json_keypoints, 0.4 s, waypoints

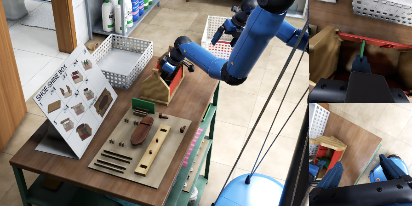R 397 -186 201, 42 4 -91, -56 -78 -29, 94. L 572 62 69, 41 9 -91, 23 -97 0, 5. Base. Camera -273 1386 1152, 44 -66 -61, -83 -56 1
{"right": {"points": [347.1, -190.7, 309.9, 429.3, -141.4, 217.9, 365.6, -229.8, 184.3]}, "left": {"points": [522.7, 51.0, 177.5, 575.0, 50.2, 68.8, 569.4, 74.5, 68.8]}, "base": [0.0, 0.0, 0.000]}

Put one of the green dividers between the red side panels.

{"right": {"points": [347.4, -190.8, 309.8, 429.5, -141.6, 217.8, 365.8, -229.9, 184.2]}, "left": {"points": [523.7, 51.4, 175.7, 577.2, 42.0, 66.7, 567.7, 82.8, 66.5]}, "base": [0.1, 0.0, 0.000]}
